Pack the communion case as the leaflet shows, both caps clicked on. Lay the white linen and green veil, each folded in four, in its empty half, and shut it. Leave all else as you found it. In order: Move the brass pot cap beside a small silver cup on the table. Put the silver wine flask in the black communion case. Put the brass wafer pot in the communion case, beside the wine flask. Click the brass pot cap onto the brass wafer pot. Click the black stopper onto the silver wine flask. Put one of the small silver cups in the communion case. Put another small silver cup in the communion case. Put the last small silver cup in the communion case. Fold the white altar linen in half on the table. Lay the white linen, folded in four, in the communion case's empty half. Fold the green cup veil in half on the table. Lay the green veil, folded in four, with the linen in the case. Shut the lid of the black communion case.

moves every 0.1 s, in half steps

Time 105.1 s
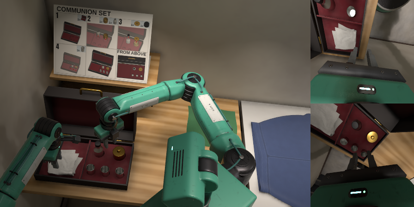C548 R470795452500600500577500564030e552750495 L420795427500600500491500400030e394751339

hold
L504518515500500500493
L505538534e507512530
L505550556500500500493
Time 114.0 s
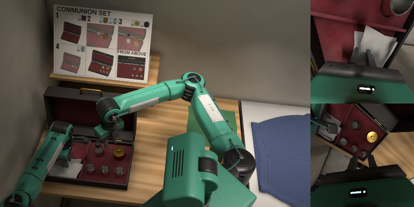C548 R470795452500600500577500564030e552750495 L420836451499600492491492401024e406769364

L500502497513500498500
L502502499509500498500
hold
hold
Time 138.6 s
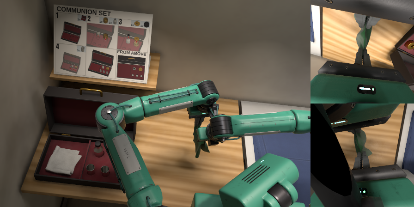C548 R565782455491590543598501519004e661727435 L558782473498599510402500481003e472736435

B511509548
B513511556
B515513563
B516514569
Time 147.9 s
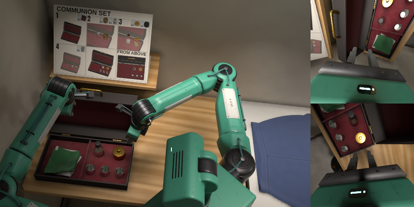C548 R493795461478597511531496595030e586740500 L432761471500593536491536407034e407731365

R593500557492516489500 L549478591492502496500e576480603
R592502556492516489500 L544490592495500496500e581486597
R591502554493516490500 L539498588e582494588
R589504555494516489500 L530504570500500500500
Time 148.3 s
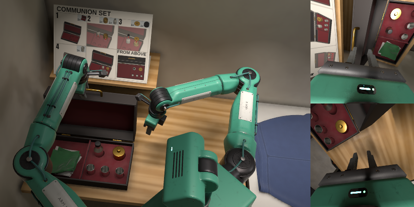C548 R514795474487599506542500591030e610743496 L442759492503595531491531405034e424728385

R584504552494514489500 L520506550
R567504542496512491500 L507506525
R549504531498508494500
R526502515499504496500 L496498495
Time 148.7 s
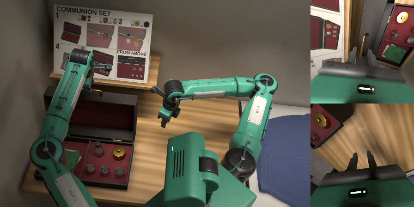C548 R529797484493600503550500587030e625745491 L445760499503595531491531405034e431728392

hold
L500498497500500500500
L500498497
hold
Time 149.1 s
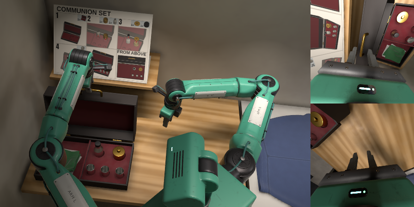C548 R530797484494600503550500586030e626745491 L445760499503595531491531405034e431728392

hold
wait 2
R499496496 L499498496
R496496495 L498498494
R496498495
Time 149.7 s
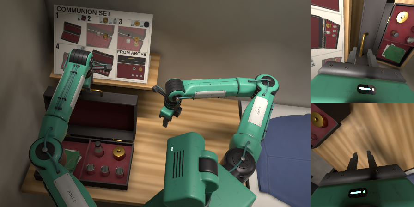C548 R530797484494600503550500586030e625745491 L445760499503595531491531405034e431728392

hold
L499498496
hold
L500502497
L501516502
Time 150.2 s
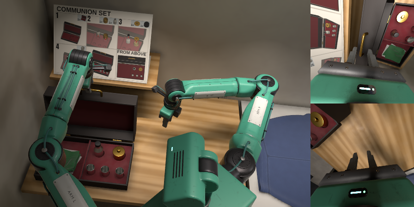C548 R530797484494600503550500586030e625745491 L445761499503595531491531405034e431729391

L502528506500498500500
L503536508
L503536508
L502528506
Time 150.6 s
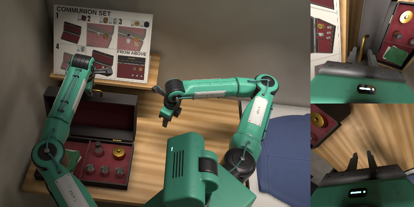C548 R530797484494600503550500586030e625745491 L445769501502595530492531405034e432733393

L502518503
L502510499
hold
hold
L499496496500500500466
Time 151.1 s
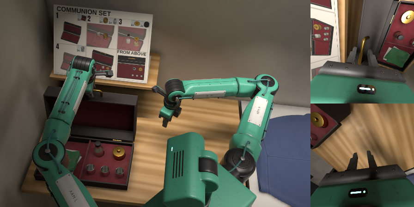C548 R530797484494600503550500586030e625745491 L446771502502595531492531405034e432734394

hold
hold
hold
hold
hold
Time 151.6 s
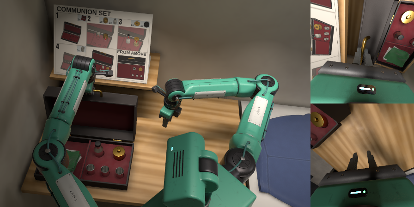C548 R530797484494600503550500586030e625745491 L446771502502595530492531405009e432734394

L499496488502500499500
L498490464504500499500
L494486436507500500500e439494446
L492484410507500500500e425494424
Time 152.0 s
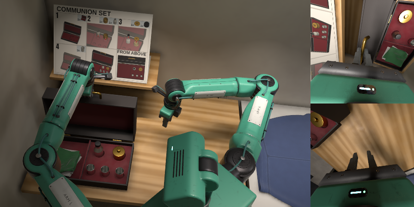C548 R530797484494600503550500586030e625745491 L445769496503594534492534406010e424734387

L491488396507500500500e423502415
L491498392509500498500e426512408
L492506393509500498500e433514405
L492516393509500498500e442520406
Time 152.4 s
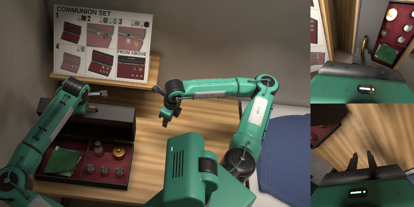C548 R530797484494600503550500586030e625745491 L443768476503591540492541409010e407735366

L493526395509500498500e449526406
L491536396507500500500e455530404
L492544400507500500500e462530403
Re498494501 L493550408509500498500
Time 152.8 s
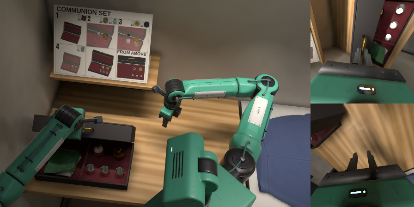C548 R530797484494600503550500586030e625746491 L441776452504588548493548413010e397741345

L494558412509500498500
L494566419510500500500
L494572426510502500500
R500498497 L496580432509502498500
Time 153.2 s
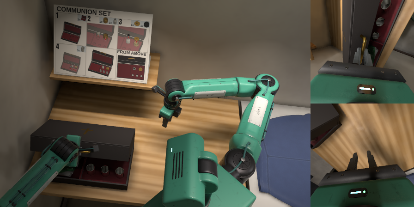C548 R530797484494600503550500586030e625745491 L440788437504584554494554416010e392751324

L495584441507500500500
L495582451508500501500
L498574461508502501500
L498556474506502501500
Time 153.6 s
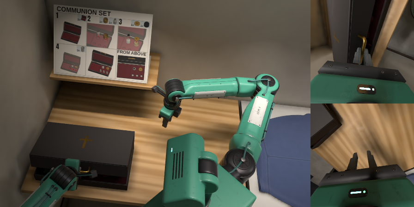C548 R530797484494600503550500586030e625745491 L439808424505579561494561421010e393762310

L500538483503502500500
L500528487501500502500
L499526488501500502500e502508489
L500526490503502500500e503508490
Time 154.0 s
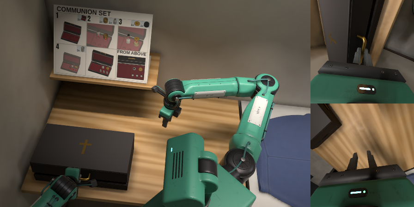C548 R530797484494600503550500586030e625744491 L439816422505578562494563422010e393766306

L500526490503502500500e504512492
L501526492501500502500e501514492
L501524492501500502500e502510496
L501512494
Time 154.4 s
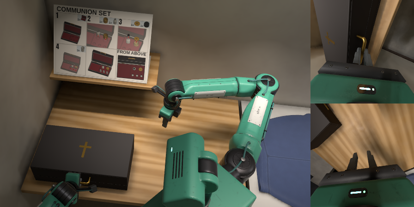C548 R530797484494600503550500586030e625744491 L439821421505576565494565424010e394768303

hold
hold
L499504496498500501512
L500500497500500500500
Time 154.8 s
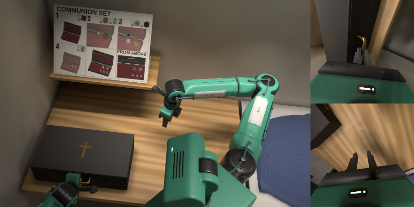C548 R530797484494600503550500586030e625744491 L439821421505575566494566425010e394768303

L500498497
L500490497
L500476483
L499456468
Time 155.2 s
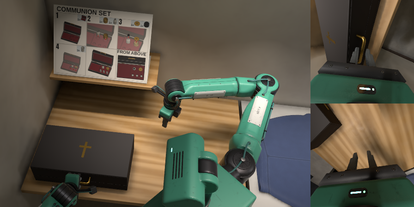C548 R530797484494600503550500586030e625744491 L439820419505575565494566425022e394767301

L496430465
L497410470
L500406483
L501412494
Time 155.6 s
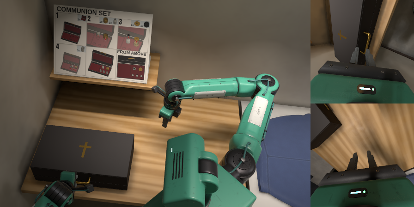C548 R530797484494600503550500586030e625744491 L438802413505575566494566425022e394759294

L502432499
L502454499
L502476499
hold
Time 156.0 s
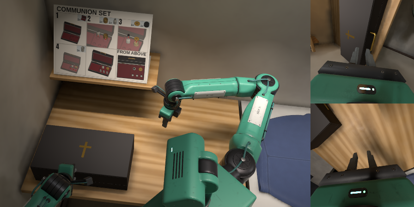C548 R530797484494600503550500586030e625744491 L438792413505575565494566425022e394754295

hold
hold
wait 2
L503500500
hold
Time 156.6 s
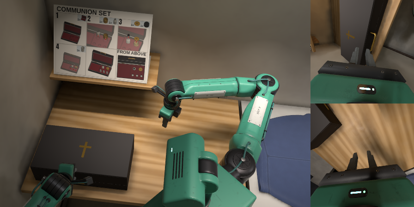C548 R530797484494600503550500586030e625744491 L438792414505575565494566425022e394754295

hold
hold
hold
hold
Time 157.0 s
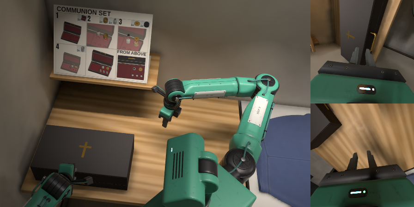C548 R530797484494600503550500586030e625744491 L438792414505575565494566425022e394754295

hold
hold
hold
hold
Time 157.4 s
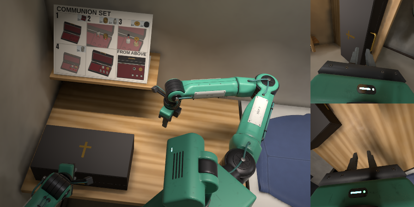C548 R530797484494600503550500586030e625744491 L438792414505575565494566425022e394754295

done
